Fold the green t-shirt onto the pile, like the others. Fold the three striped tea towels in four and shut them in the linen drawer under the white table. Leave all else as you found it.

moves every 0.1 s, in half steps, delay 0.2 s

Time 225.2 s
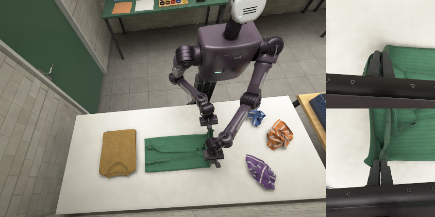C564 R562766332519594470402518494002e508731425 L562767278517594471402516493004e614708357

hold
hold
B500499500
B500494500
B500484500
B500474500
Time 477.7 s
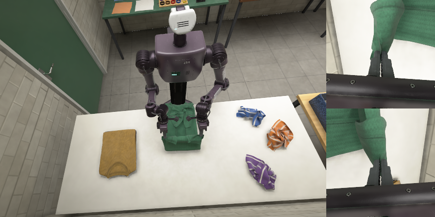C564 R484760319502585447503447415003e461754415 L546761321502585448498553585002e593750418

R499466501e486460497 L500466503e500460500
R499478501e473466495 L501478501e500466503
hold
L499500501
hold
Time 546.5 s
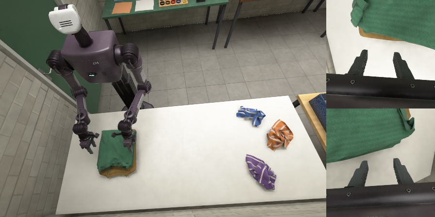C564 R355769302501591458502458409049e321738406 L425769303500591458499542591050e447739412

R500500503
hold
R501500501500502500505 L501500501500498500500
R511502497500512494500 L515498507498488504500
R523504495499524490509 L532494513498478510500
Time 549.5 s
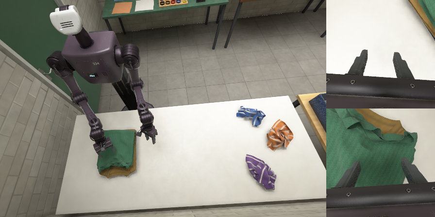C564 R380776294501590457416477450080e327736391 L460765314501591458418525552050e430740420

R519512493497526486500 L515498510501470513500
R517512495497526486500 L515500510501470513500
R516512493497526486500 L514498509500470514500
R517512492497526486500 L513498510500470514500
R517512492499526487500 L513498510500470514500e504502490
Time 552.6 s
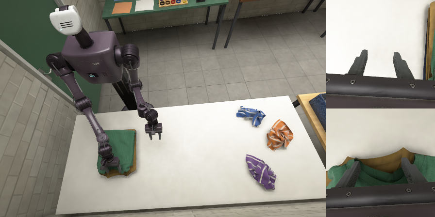C564 R391788266500585448400499498080e346723372 L467765318501591458400500498050e428740417

R497476489
R497452506
R495444515
R497444520
R495452544503500500500
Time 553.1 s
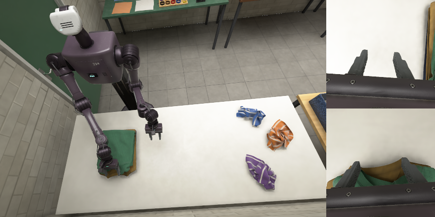C564 R391782262501583445400500498080e347720369 L467765318501591458400500498050e428740418

R494458569506500500500
R494460581508500500500
R494460583511500500500
R493462582510502502500
R493462582510502502500
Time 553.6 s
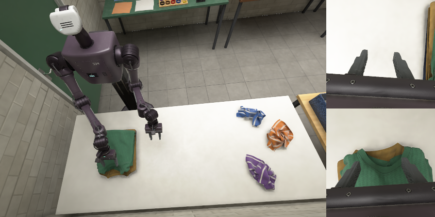C564 R390769277501586449400500498080e339729378 L467765318501591458400500498050e428740417

R494460583510500499500
R494464578508500500500
R496478548
R498492516503500500500
R499500501503500500500
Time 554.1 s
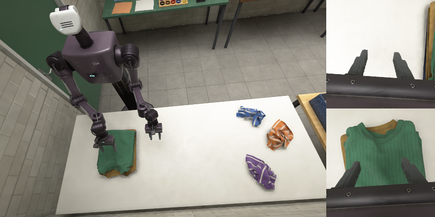C564 R389760297501589455400500498080e329733384 L467765318501591458400500498050e428740417

hold
R493498504500500500493 L496498504500500500497
R463496522 L480494514
R430498542500500500492 L464490520
R415498551 L456488526
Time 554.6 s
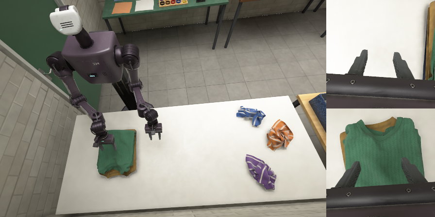C564 R388759300501590457400500498080e328733385 L467765318501591458400500497050e428740418

R415498551 L456488526497502500500
R417500549499502501492 L458488523497502500496
R417502546 L459490520499500501494
R420500546501500501492 L460490522
R421498548 L458490523
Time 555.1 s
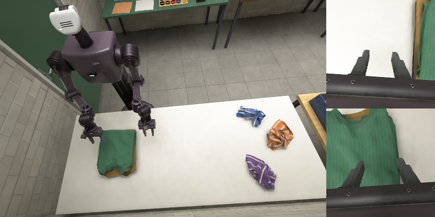C564 R365759313501590456400500498065e311737400 L455762325501590457400501498041e432740428

R420500549500500500492 L458490523
R418500548 L458490523499502501495
R420500546501500501492 L460490525
R426500544 L463490522
R454500527499502501496 L477494514500500500500
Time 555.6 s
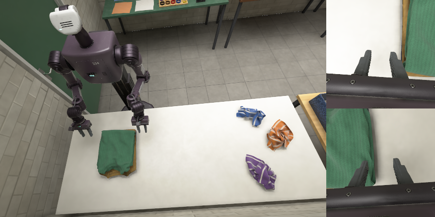C564 R343759326501590456400500498042e307737425 L444760331501590456400500498036e443739437

R487500510499502501500
hold
hold
R499500501
hold
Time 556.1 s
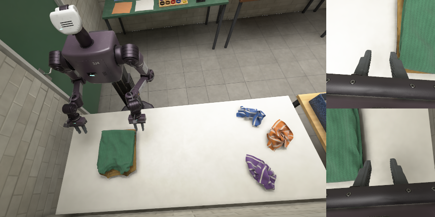C564 R335759331500590456400500498037e313736437 L440759333501590456400500498036e452737438

L501498504
L501498504
hold
hold
hold
B500502500
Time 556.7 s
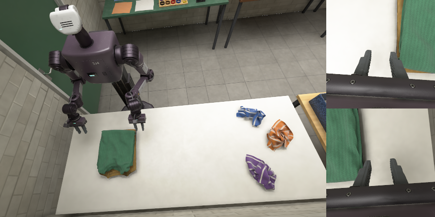C564 R334759331500590456400500498037e312736437 L440759333501590456400500498036e451737439

B499507500
B498512500
B497516500
B496521500
B495526500
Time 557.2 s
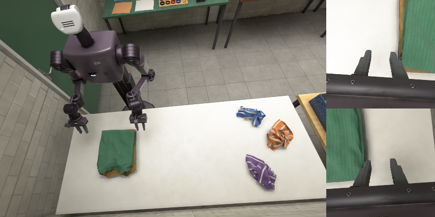C564 R337759331501590456400500498037e315736437 L443759334501590456400500498036e454737439

B494530499
B493534499
B493538500
B492541500
B491545499
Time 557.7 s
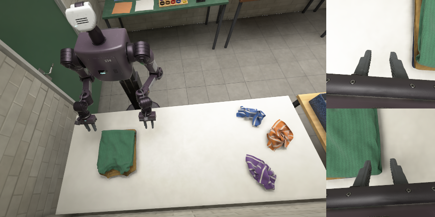C564 R354759335500590456400500499037e330736441 L459759337501590456400500498036e469737442

B491549499
B491552500
B490555500
B489557499
B488560499
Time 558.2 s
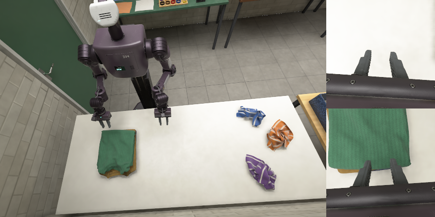C564 R381759341500590456400500499037e356736446 L486759343501590456400500499036e495737448

B488562500
B488564500
B488565499
B487566499
B487567499
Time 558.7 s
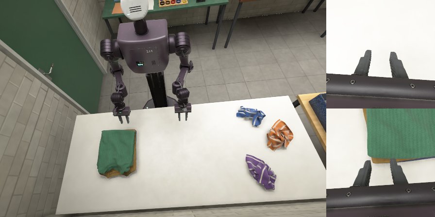C564 R415759349500590456400500499037e390736454 L520759350501590456400500499036e529737455

B487568499
B488567499
B487568500
B487567500
B487566499
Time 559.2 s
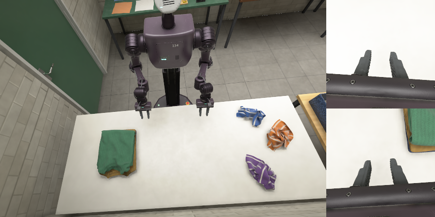C564 R452759357500590456400500499037e427736462 L557759358500590456400500499036e566737463

B488565499
B488564499
B488562499
B489560499
B490557500
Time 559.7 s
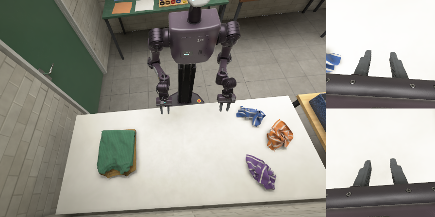C564 R488759364500590456400500500037e464736470 L594759366500590456400500500036e603737470

B490554500
B490552500
B490549499
B491545499
B492541500
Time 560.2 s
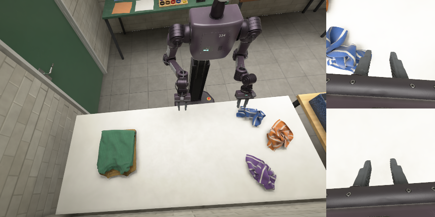C564 R519759371500590456400500500037e496736476 L625759372500590456400500500036e635737476

B493537500
B494533499
B495529499
B495525500
B496521500
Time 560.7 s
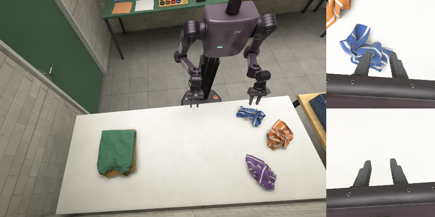C564 R540759375499590456400499500037e518736481 L646759376500590456400500500036e657737481

B497516500
B498511500
B499506500
hold
hold
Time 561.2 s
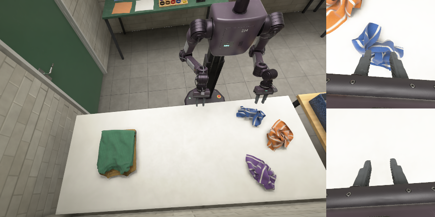C564 R550759377499590456400499500037e529736483 L655759378500590456400500500036e668737483

hold
hold
hold
R540508501503500500500 L518498507
R578518500507500499500 L535498513
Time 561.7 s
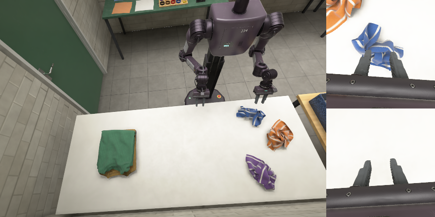C564 R549759377500590456400500500037e529736483 L655759378500590456400500500036e668737483

R585522499508500500500 L541498516497500500500
R585522499508500500497 L539498518
R588520502510498499500 L539498518
R585518502510498499500 L541498516
R554510501 L525500512e480500494
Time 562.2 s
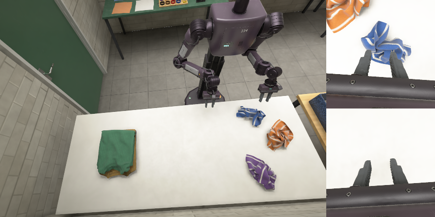C564 R569765377499593463400499500037e517736467 L664758381500589455400500500036e654737488

R518500502 Le517506489
L500498503e531508487
Le533508485
Le533506482
R510502502 L504500502e524506482
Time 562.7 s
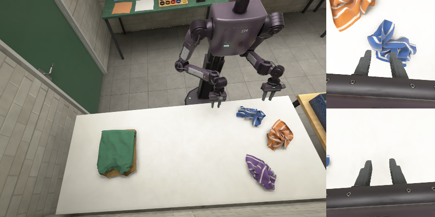C564 R579766377499594466400499500034e520737458 L668758383500589455400500500036e650737486

R542510501504500499500 L521498508500498500500e492504489
R574518499508500500500 L535498513e465500492
R586520500508500500500 L541498516497500500500e455498488
R579518502507500499500 L536498515e471502484
R545510501 L520500512e503502489
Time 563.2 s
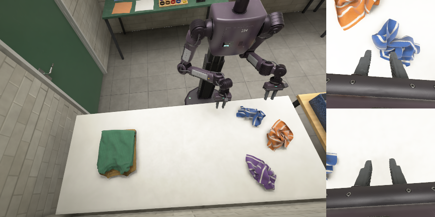C564 R590769376500595470400499500034e525737453 L674758385500589455400500499036e650738483

R513500502 Le523504495
R501498504500498500497 L500498503
R528506503503498500497 L511498506e511502492
R564516500507500499500 L529498513
R585520499508500500500 L541498516
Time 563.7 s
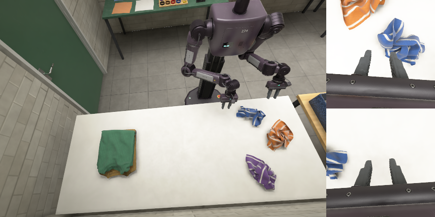C564 R599772376500596473400499499034e532738447 L678758386500589454400500500036e648739481

R586520500508500500500 L541500516
R557512501 L525500512
R518502502 L507498507
L496496504499498499500
R514502503503500497500 L504496507e500500492
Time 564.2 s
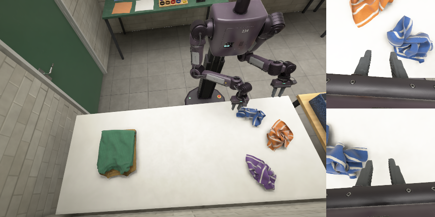C564 R618776376499598479400499499031e548737441 L687758389500589454400499500036e645739477

R554512501507500499500 L525498512e507502485
R564514500506498500500 L529500511e505504485
R534506501 L517500506e503504492
R503500503500500500500 Le503502497
R493498504 L494496503499500499500
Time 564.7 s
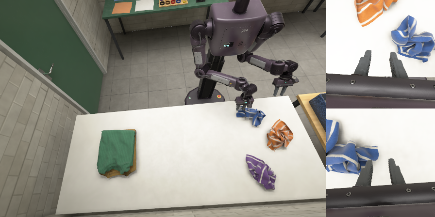C564 R628779375500598483400500499031e557735439 L691758391500588453400500499036e645739475

R494498503
hold
hold
hold
hold
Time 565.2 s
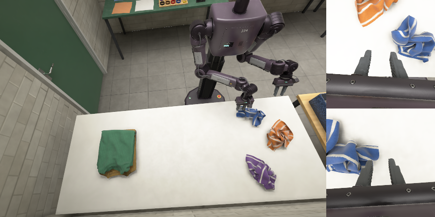C564 R627779376500598482400500499031e557735439 L691758391501588453400500499036e644739475

L496498501
hold
hold
L499500501
hold
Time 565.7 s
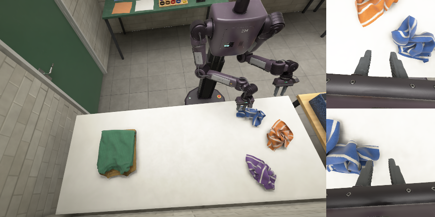C564 R628779376500598482400500499031e557735439 L691758391501588453400500499036e644739475

L499498501
R499502501
R497504503
R497504503
R499506501
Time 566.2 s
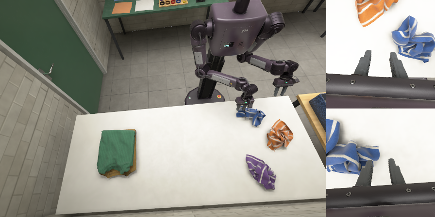C564 R628779375500598482400500499031e557735439 L691758391501588453400500499036e644739475

R499506501
hold
R497502503
hold
R499502501
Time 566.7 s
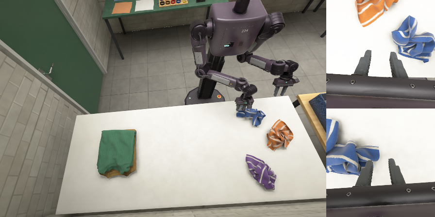C564 R628781375500598482400500499031e557735440 L691758391501588453400500499036e644739475

R499502501500500500493
hold
hold
hold
R500500503499500499494
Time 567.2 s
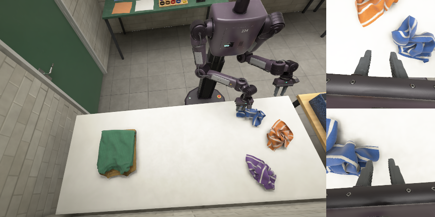C564 R627782375500598483400500499024e558736440 L691758391501588453400500499036e644739475

hold
R497500503500500500495
R497502500
R497504500
hold
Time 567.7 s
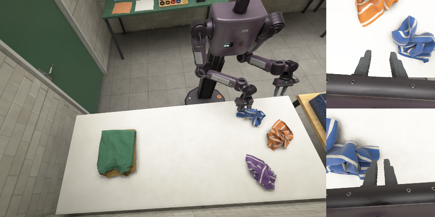C564 R628782376500598482400500499013e557736440 L691758391501588453400500499036e644739475

hold
hold
R497498503500500500495
hold
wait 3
R499498501500500500497
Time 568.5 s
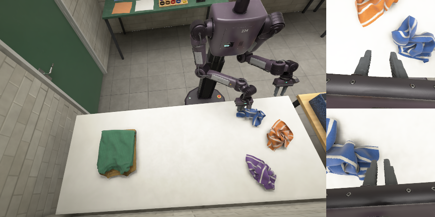C564 R627783376500598483400500499013e557736441 L691758391501588453400500499036e644739475

hold
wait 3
L496498501
R496500501 L494498503 B500502500
R494500503 L494498503
hold
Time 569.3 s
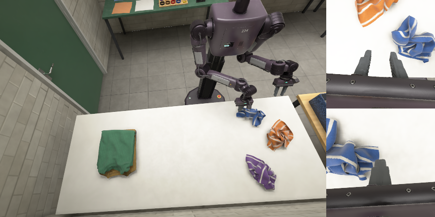C564 R627782376500598483400500499000e558736440 L691758391501588453400500499036e644739475

R497498503
hold
hold
hold
hold
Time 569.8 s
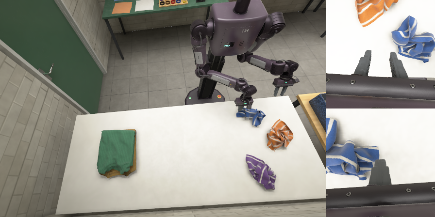C564 R627783376500598483400500499000e558736441 L691758391501588453400500499036e644739475

hold
hold
hold
Re494502503
hold
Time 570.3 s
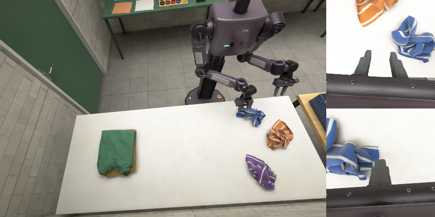C564 R627783376500598483400500499000e558736441 L691758391501588453400500499036e644739475

hold
hold
R510508496492500500530
R521518491483500500500e486494474
R524522488480500500500
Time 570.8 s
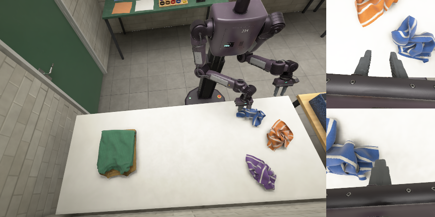C564 R628783375500598482400500499000e557736441 L691758391501588453400500499036e644739475

R523526489482500498500
R520550492493500498500
R513570496507500499500e526492492
R506558500e520492492
R500536503e507494493
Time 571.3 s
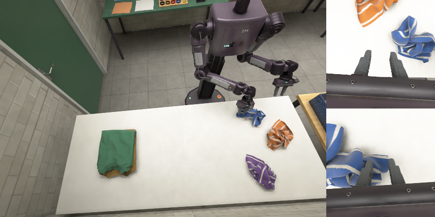C564 R634794372500595470400499499030e555734434 L691758391501588453400500499036e645739475

R497528503e503496494
R496524501e504496493
R499512501
R500502503
hold
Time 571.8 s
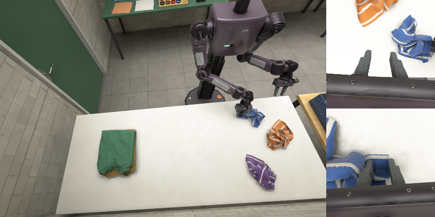C564 R634804372500596472400500499030e558732432 L691758391501588453400500499036e644739475

hold
hold
R499500501
R499502501
hold
R497502503
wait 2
R499504501
hold
R496502501
R496502501500500500492
hold
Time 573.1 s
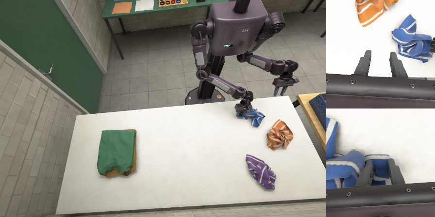C564 R635804372501596472400500499030e558732432 L691758391501588453400500499036e644739475

hold
R497504503
R497504503500500500493
R496504501
R496504501501500501495
hold
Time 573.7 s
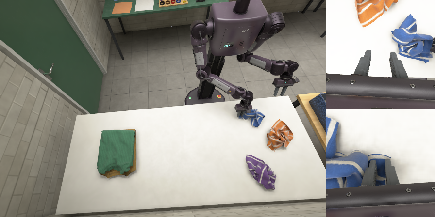C564 R635804372501596472400501499016e558732432 L691758391501588453400500499036e644739475

hold
hold
R496506504500500500495
hold
R496506504500500500497
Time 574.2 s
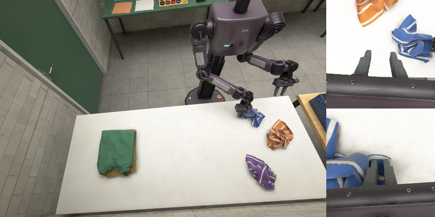C564 R635804372501596473400500499008e559732432 L691758391501588453400500499036e644739475

hold
R497506503
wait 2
R487476498496500501500 L489498488499500499497e511504497
R479444492490500501500 L479498476497500500500e511504492
R478430488489500500497 L474498473497500500500
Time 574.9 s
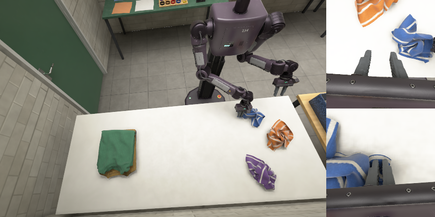C564 R635803372501596472400500499006e558732432 L691758391501588453400500499036e644739475

R478428488489500500500 L474496473497500500500
R478428491487500501500 L475496474497500500500e502502482
R478426488487502501500 L476496475497500500500e502502479
R471424478484502501500 L476498478e499500484
R460422467482500501500 L476498481e497500491
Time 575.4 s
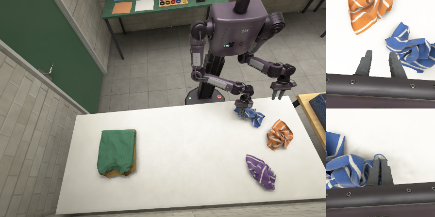C564 R629784369500592461400500499003e549733431 L684758382501587451400500499033e645739472

R454420464479500501500 L475498482500500500497e499502496
R453418465477500500500 L476498484e500502497
R454418464479500498500 L476498484e496500498
R454418464480500500500 L476498484e496500498
R454418464479500501500 L476498484e501502499
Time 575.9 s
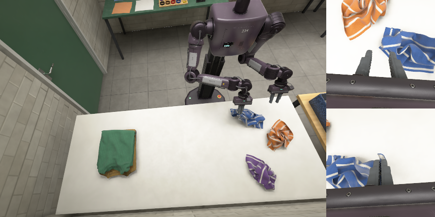C564 R618762359500583444400500499003e537730426 L678758377501587450400500499030e646739471

R456416462479500501500 L476498484e507502496
R454416464479500501500 L476498484e511502492
R455418465479500501500 L478498483e514504486
R455418465477502500500 L476498484
R457418467479502498500 L478498485
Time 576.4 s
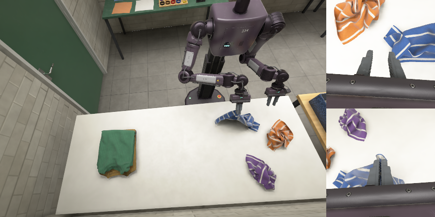C564 R606741350500572431400499499003e525724421 L672758372501587450400500499030e648740471

R457416469480500500500 L482498493
R460418472479500501500 L484496498e503500506
R460420475477500500500 L486498503e503500509
R460418475477500500500 L487498504e506502500
R460418475477500500500 L486498503
